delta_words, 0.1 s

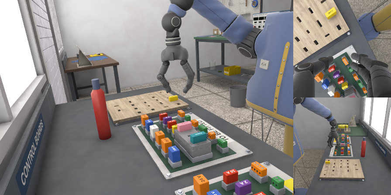R 101 259 921, 1 100 -1, 95 -2 -30, 50, tips 0 -37 177, 15 36 178, -15 36 178. Base. Camera 1330, -3 30 95, 99 11 0

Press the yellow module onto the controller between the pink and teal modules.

R left 2 up 1 away 57 ccw 9 open 1t500500500i500500500m500500500
